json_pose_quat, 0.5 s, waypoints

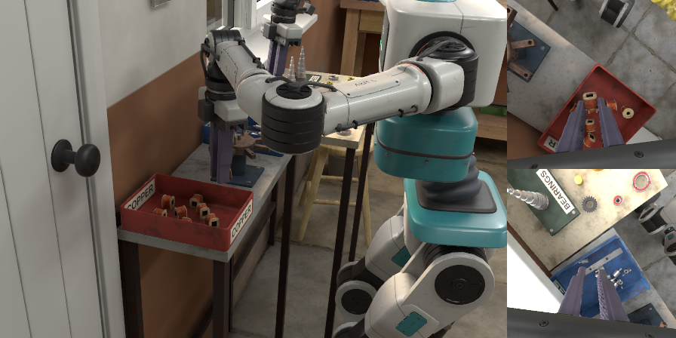R 405 -270 150, 10 -1 -99, -62 78 -7, 22. L 443 194 97, 2 1 -100, -62 79 -1, 21. Base. Camera 211 1196 619, 14 -88 -44, -98 -18 4
{"right": {"position": [0.405, -0.270, 0.150], "rotation": [0.045, -0.328, 0.943, -0.022], "gripper": 0.022}, "left": {"position": [0.443, 0.194, 0.097], "rotation": [0.013, -0.326, 0.945, -0.001], "gripper": 0.021}, "base": [0.000, 0.000, 0.000]}

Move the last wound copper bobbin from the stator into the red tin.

{"right": {"position": [0.406, -0.270, 0.150]}, "left": {"position": [0.430, 0.212, 0.035], "rotation": [0.000, -0.326, 0.945, 0.001], "gripper": 0.000}}
